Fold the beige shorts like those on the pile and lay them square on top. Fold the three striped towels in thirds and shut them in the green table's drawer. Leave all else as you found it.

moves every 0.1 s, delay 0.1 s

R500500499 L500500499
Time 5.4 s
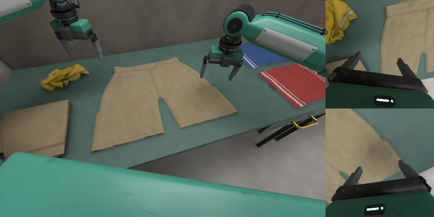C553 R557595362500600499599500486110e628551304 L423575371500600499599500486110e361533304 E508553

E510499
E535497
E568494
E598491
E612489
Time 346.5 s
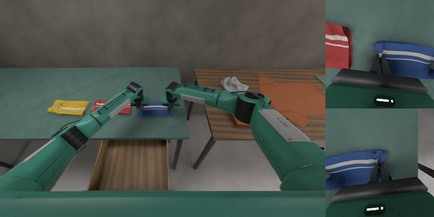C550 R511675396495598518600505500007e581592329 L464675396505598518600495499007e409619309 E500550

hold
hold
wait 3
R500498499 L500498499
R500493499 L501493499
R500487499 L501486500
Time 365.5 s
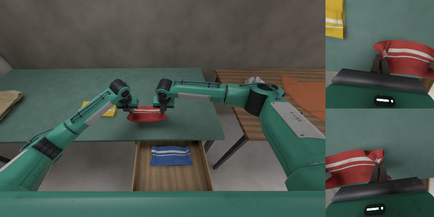C550 R500654371495599515600505501004e587582330 L454654370505599515600495500005e389619298 E500550

R516498472 L517499471499500499500e500505495
R517499472499500500500 L516499472
R516500472499500500500 L515499472499500500500
R515500472 L516500472
R515500472499500500500 L516500472499500500500
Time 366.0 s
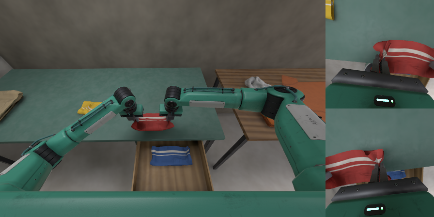C550 R509653356494599513600505501004e600582326 L463653356505599513600495500005e389622294 E500550

R515501472e518499492 L515501472
R515502471499500500500e517498492 L515501471499500500500
R514502472 L514501472499500500500
R515502472499500500500 L514502472499500500500
R515503471498500500500 L514503471e504504497
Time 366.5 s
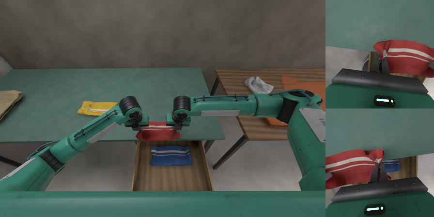C550 R517653341494599512600506501004e609582322 L471653341505599512600495500005e391626291 E500550

R514503471 L515503471499500500500e499497503
R513504471 L514504471e500498502
R513505472 L513505471498500500500e504503499
R513506472499500500500 L513505471e502500502
R512506471 L513505471e501499503
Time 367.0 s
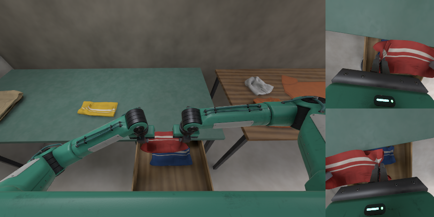C550 R524655326494599510600506501004e618583316 L478655326505599510600495500005e393628290 E500550

R512506472499500500500 L511506472e503503498
R510506472 L510507472499500500500e506508493
R509507473499500499500 L509507473e506510492
R508509474 L508508474499500500500e505510491
R508512474499501500500 L507512473e504510489
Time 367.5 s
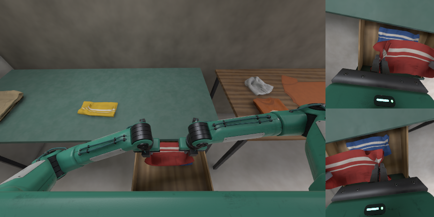C550 R530658312495599509600505501004e624586311 L484659312505599509600495500005e395630289 E500550

R507514475 L507514475499500500500e503510488
R506518475499500500500 L507518475e502510487
R505520476 L506519476499500500500
R504519478 L504519478
R503516482 L503516482
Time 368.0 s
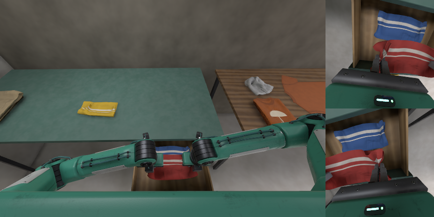C550 R533667299495600507600505501004e626592305 L488667299505600507600495500005e397635282 E500550

R502513487 L502512487
R501509491 L501509491
R501505496 L500505495
L500502498
R500500499
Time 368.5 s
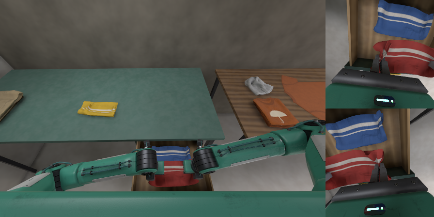C550 R534672294495600507600505501004e627597302 L488672294505600507600495500005e397638278 E500550

hold
hold
hold
hold
L499501500
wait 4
R500504498 L500504498
R500508497 L500508497
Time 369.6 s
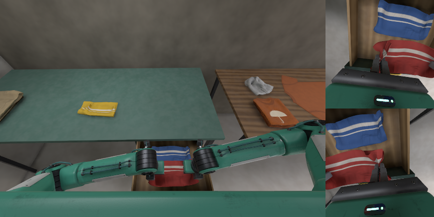C550 R534672294495600507600505501004e627597302 L488672294505600507600495500005e396638278 E500550

R500513496e498504500 L500513496
R500517496 L500516495
R500520496 L500520495
R500522496 L500522496500500499500
R500523496 L499523497
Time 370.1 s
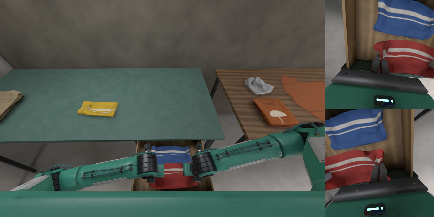C550 R534679293495600507600505501004e626600301 L488679292504600507600495500005e396639275 E500550

R500524497 L499524497
R499524497 L500524498e499501497
R499524498e495508499 L500524499
R500523501 L500523500
R500522503 L500522502
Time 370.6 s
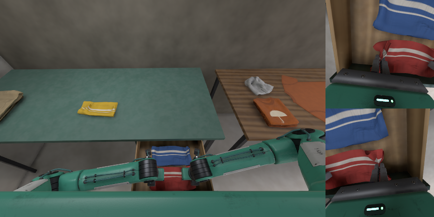C550 R534691291495600507600505501004e624606299 L488692291505600507600495500005e394640272 E500550

R500520503 L500520504
R500517505 L500517505
R500512505 L500512505
R500508503 L500507504
R500504501 L500504502
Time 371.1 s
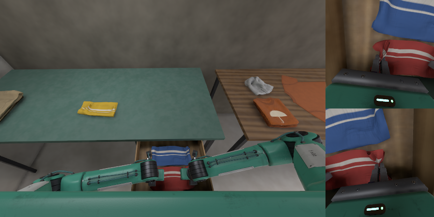C550 R534701294495600507600505501004e622609298 L488701294505600507600495500005e395641270 E500550

hold
hold
hold
R501500500500500499510 L499500499500500501510
R502500500500500498528 L497500499500500502527
R506500499500500497500 L494500499500500503500
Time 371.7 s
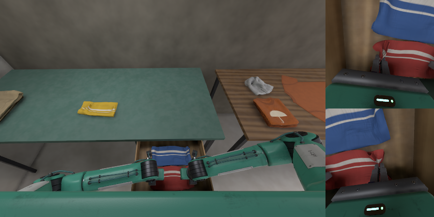C550 R534702294495600507600505501004e621609298 L488702294505600507600495500013e396641271 E500550

R511500499500500497515 L488500499500500503508
R520499499500500498500e511490497 L480499499500500503500
R525498499500501498500e517486495 L475498499
R519492500 L481492500
R509485500 L490485500
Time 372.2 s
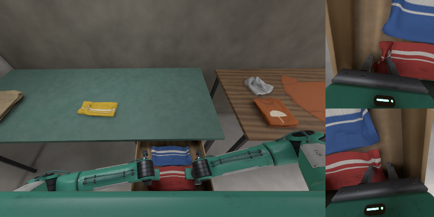C550 R542701294500600507600500500040e626606297 L480701294500600507600500500040e390638270 E500550

R503477501 L496477501e495494507
R501471501 L499472501e498494510
R500471503499499500500 L500471502
R498473503499499500503 L500473504499500500503
R497474505499500500500 L501474505
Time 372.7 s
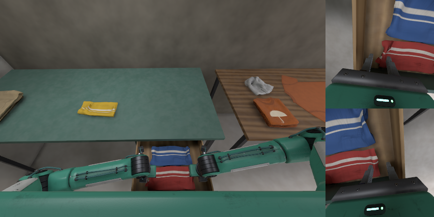C550 R545689295500600507600500501040e631599297 L478689295500600507600500500040e387635273 E500550

R497474507e501485509 L501475506499500501500
R495474509499500500500 L501474509499500501500
R495476509 L502475510498500500500
R495479509499500500500 L502479509
R495482508 L501483507
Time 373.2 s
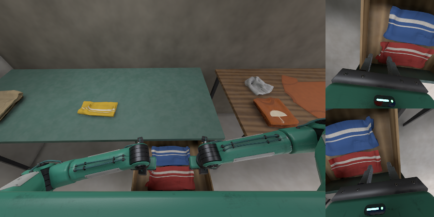C550 R543675299500600505600500501043e631591301 L478674299500600504600500500043e389633279 E500550

R496487506499500500500 L501487506
R497491504 L501491505
hold
hold
R500500499
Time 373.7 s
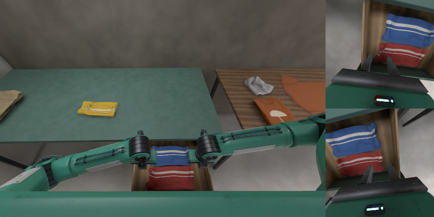C550 R541668303500600504600500501043e631588303 L479668303500600504600500500043e390632282 E500550

hold
hold
B500506500
B501515500
B502527500
B502537500
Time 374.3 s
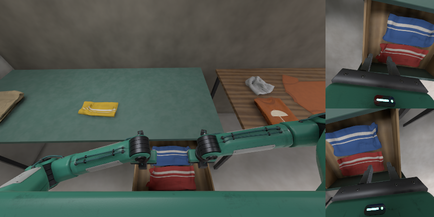C550 R541668303499600504600501501043e630588303 L478668303499600504600501500043e389632282 E500550

B503547500
B503554500
B504560500
B504564500
B504567500
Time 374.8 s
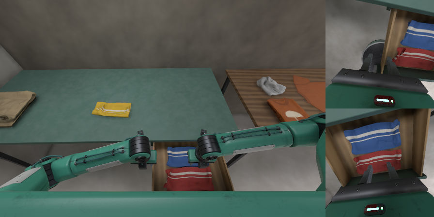C550 R541668303499600504600501501043e630588303 L479668303500600504600500500043e390632282 E500550

B503568500
L499500499 B504566500
R500501499 B504563501
B503558501
B503550500
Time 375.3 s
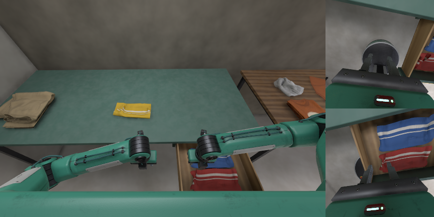C550 R541668303500600504600500501043e631588303 L479668303500600504600500500043e391632282 E500550

B503543500
B502532500
B501522500
B501511500
B504505500
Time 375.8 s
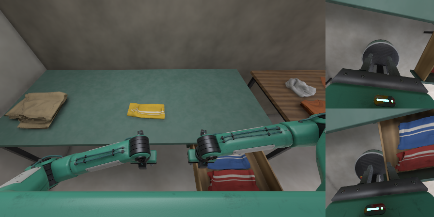C550 R542668303500600504600500501043e631588303 L479668303500600504600500500043e391632282 E500550

B514507500
B527513500
L498502502499500500500 B538519500
B546524500
B552527499
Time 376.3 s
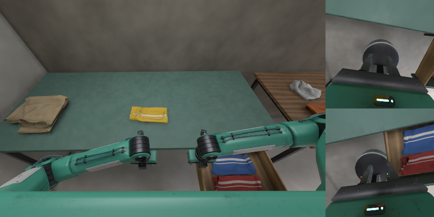C550 R541668303499600504600500501043e630588303 L479668303500600504600500500043e390632283 E500550

B554528499
B553527500
B547524500
B540520500
B530515500
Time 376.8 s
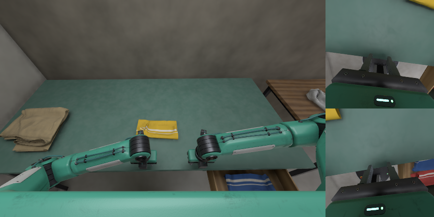C550 R541668302500600503600500501043e631588302 L479668302500600503600500500043e391632281 E500550

B517509500
hold
hold
hold
hold
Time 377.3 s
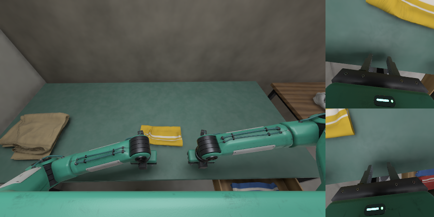C550 R541668303500600504600500501043e631588303 L479668302500600503600500500043e391632282 E500550

L499501501
hold
hold
hold
hold
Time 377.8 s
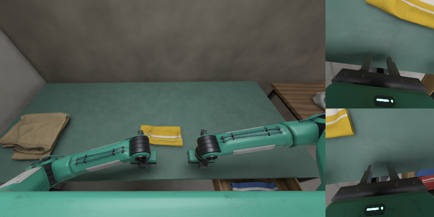C550 R541668303500600504600500501043e631588303 L479668303500600503600500500043e391632282 E500550

R498497504498500500500 L500497505498500500500
R496493511496500500500 L500493511496500500500
R494488519493500500500 L500488518493500500500e501485524
R492485524491500500500 L499486524491500500500e498473536
R490483530489500500500 L499484531489500500500e497462543
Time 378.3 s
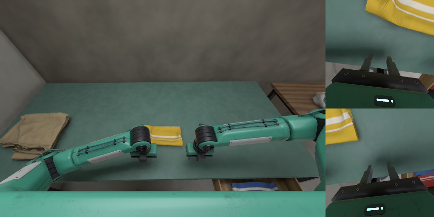C550 R539664309500600496600500501043e629586306 L479664309500600496600500500043e391629287 E500550

R488484534487500500500 L499483535487500500500e501465539
R487486536487500500500 L499485536487500500500e506472532
R488489537486500500500 L499489537487500500500e508474529
R488493537485500500500 L498493537485500500500e510472529
R486495538484500500500 L498495538484500500500e515474527
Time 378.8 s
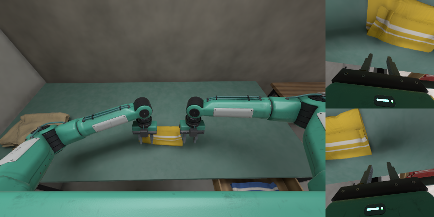C550 R533657328500596472600500500043e620580315 L478657328500596472600500500043e393612306 E500550

R486496537483500500500 L498496539483500500500e521478525
R486496537483500500500 L497497538483500500500e525477526
R489499536483500499500 L497498536483500500500e527474526
R491502533484500499500 L498501534484500500500e532475525
R493508526486500500500 L498508528486500500500e534483519
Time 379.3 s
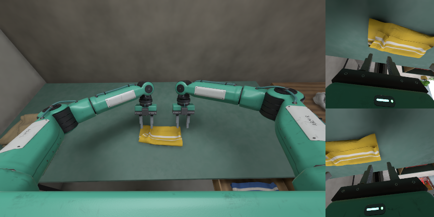C550 R526655348500582443600500500043e600583325 L477655348500582443600500500043e404599320 E500550

R496514521488500500500 L498514522489500501500
R499515515491500499500 L499514515492500501500
R499512509494500499500 L500511509495500500500
L500506503498500500500
R500502500 L499502500
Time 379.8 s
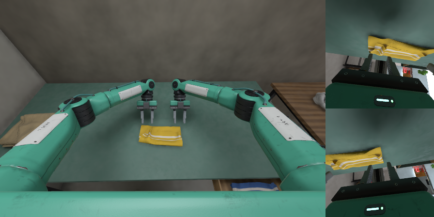C550 R524661357500570429600500500043e581589329 L477661357501571429600500500043e420596326 E500550

hold
hold
R500502496500501500500 L501502497500501500500
R499504492 L502504494499501500500e502498502
R498506487499501500500 L503506490499502500500e502499501
